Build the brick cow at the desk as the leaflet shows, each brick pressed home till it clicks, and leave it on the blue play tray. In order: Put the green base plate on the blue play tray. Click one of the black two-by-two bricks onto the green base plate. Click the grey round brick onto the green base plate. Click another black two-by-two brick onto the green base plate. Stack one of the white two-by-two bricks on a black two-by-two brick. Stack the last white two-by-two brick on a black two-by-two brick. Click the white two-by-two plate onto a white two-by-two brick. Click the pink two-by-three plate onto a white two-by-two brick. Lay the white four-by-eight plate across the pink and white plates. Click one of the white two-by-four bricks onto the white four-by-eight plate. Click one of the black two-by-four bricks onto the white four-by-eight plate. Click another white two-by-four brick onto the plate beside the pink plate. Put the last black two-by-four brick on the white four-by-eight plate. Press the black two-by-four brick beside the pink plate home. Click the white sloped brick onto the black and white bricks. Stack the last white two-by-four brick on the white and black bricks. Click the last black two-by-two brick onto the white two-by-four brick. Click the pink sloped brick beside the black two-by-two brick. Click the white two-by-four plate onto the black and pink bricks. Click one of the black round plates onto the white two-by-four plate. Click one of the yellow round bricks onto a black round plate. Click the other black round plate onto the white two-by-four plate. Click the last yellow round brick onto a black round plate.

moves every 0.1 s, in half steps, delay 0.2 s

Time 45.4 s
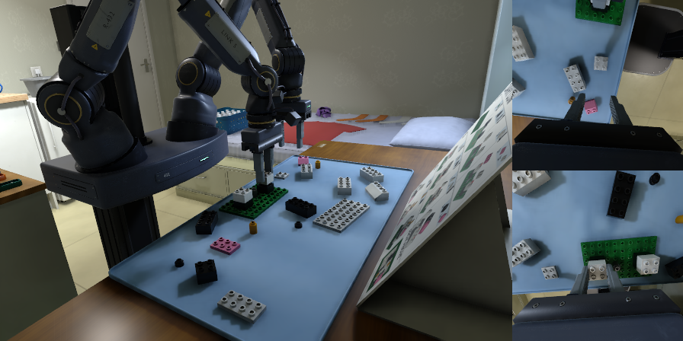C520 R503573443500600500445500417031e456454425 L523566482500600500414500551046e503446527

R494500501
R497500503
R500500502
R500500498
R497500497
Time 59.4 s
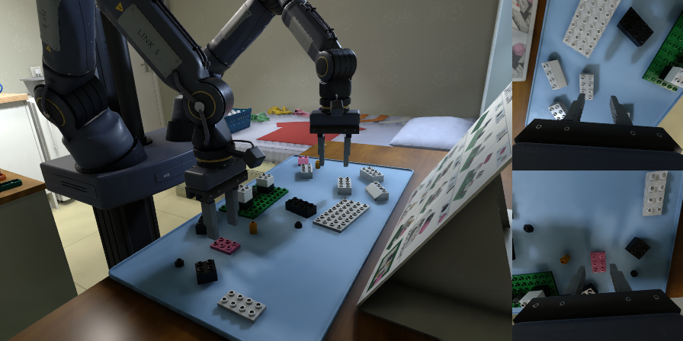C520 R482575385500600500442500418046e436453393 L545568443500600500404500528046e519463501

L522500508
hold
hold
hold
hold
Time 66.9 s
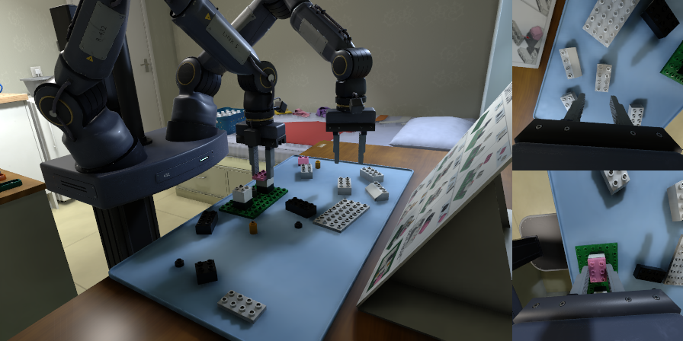C520 R502571441500600501583501444031e455460407 L555568447500600500403500523046e522465503

R498516500
hold
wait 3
R498506500500500500510
R498500498500500500508
R498498498 L498498500
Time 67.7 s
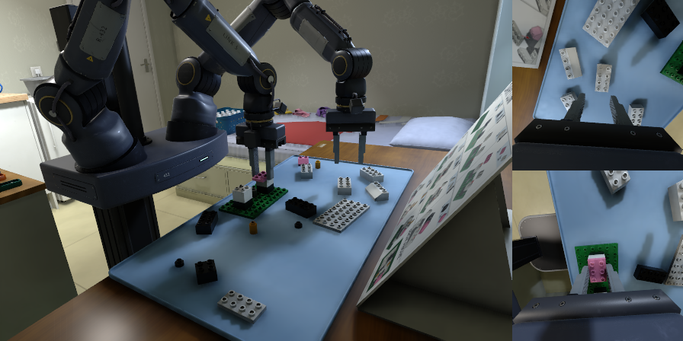C520 R502572441500600500583500444031e456460407 L555568447500600500403500523046e522465503

hold
R496498501
R496496501
R498482500
R502468500500500500539
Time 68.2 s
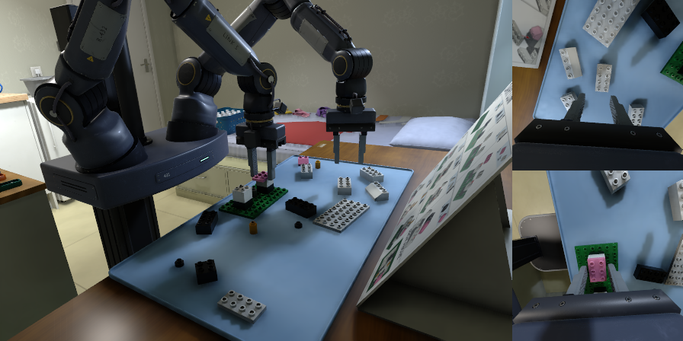C520 R502572441500600500583500444039e455460407 L555568447500600500403500523046e522465503

R512470489500502498500
R526482478
R547492461500506500500
R564498447500508500500
R577506432500510500500
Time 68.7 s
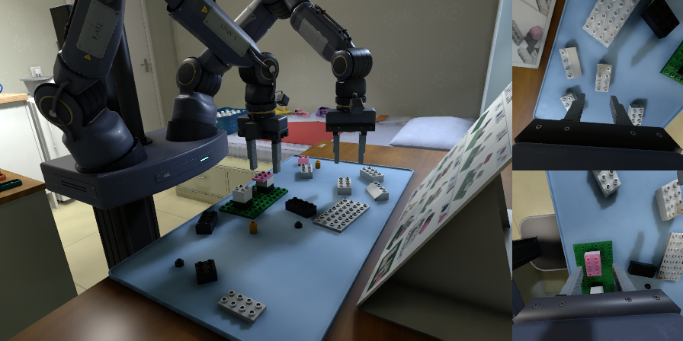C520 R504567439501600500583500444062e453458406 L555568447500600500403500523046e522465503

R581514429500510500500
R585520429498510500500
R583524431498510498500
R579526432500510498500
R571524440500508498500
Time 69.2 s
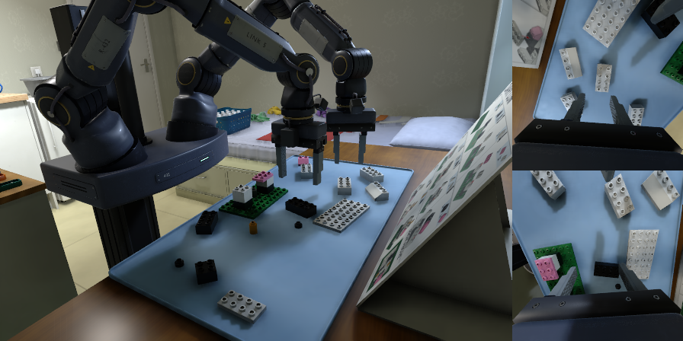C520 R522568425500600501578501438078e461469401 L555568447500600500403500523046e522465503

R557518451500506498500
R538512469500504498500
R517506484
hold
hold
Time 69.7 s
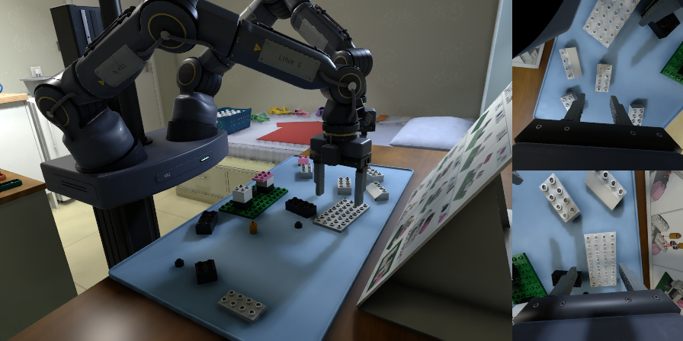C520 R541575409500600500573500432078e469484401 L556568447500600500403500523046e522465503

hold
hold
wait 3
R500512500
R502526500
R500534498
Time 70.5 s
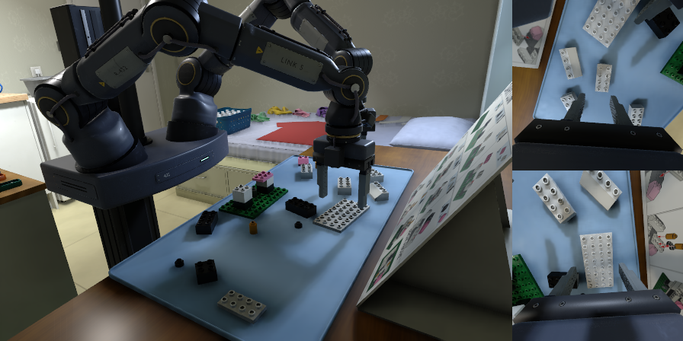C520 R541575408500600500573500432078e470484401 L555568447500600500403500523046e522465503

R498530498
R496522499
R498512500
hold
hold
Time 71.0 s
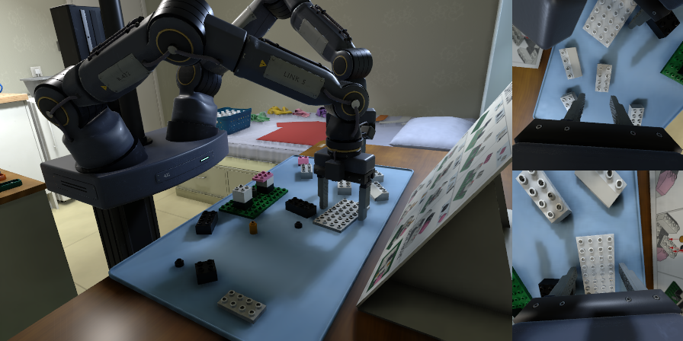C520 R542582408500600500573500432078e471488401 L555568447500600500403500523046e522465503

R498498500500500500460
R498498500500500500460
R498500500500500500460
hold
R498498500500500500460
R498498500500500500490
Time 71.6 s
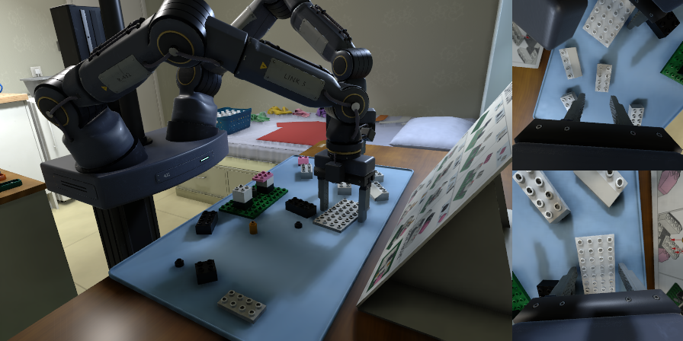C520 R542583408500600500573500432070e472489401 L555568447500600500403500523046e522465503

R498494500500500500490
R498480500500500500490e495496495
R496462501e490486494
R490456502
R482460510500498500500
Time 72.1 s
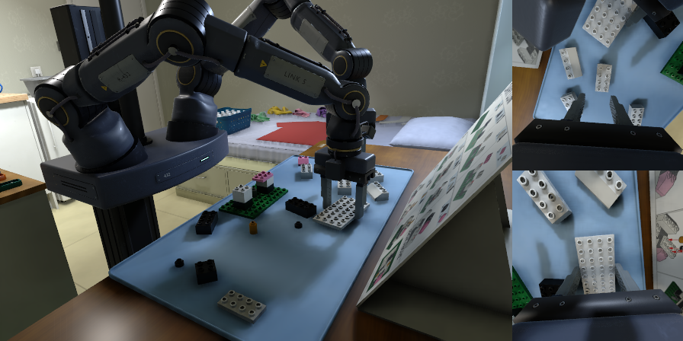C520 R542581408500600500573500432063e471489401 L556568447500600500403500523046e522465503

R460470521500496500500
R438476534500494500500
R418476544500492500500
R407474551500490500500
R405474551500490502500
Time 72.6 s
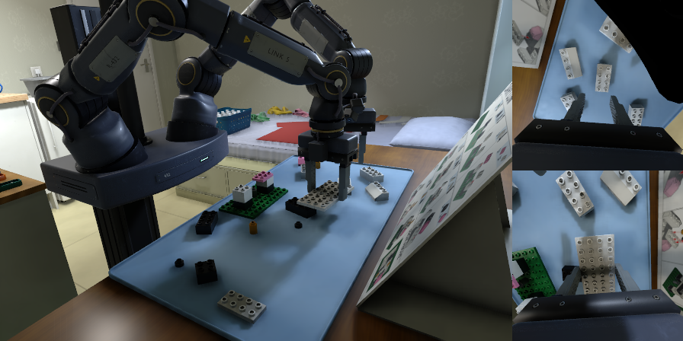C520 R534573412500600500575500434063e465478399 L555568447500600500403500523046e522465503

R409476550500490502500
R425480541
R443486531500496500500
R449490527500494500500
R451494527500494500500
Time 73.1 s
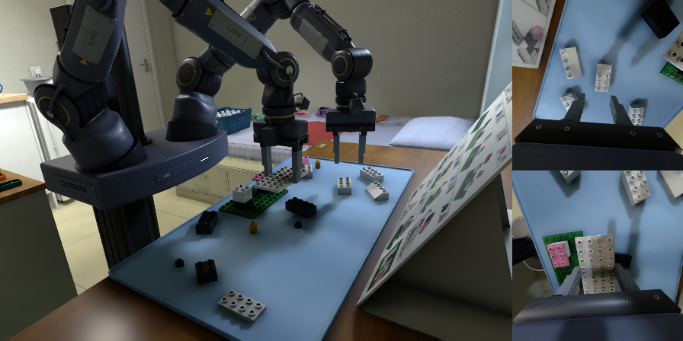C520 R511567425500600499580500440063e454462400 L555568447500600500403500523046e522465503

R452496525500496502500
R460498521502496502500
R463506520502496500500
R467512517500496500500
R480510511
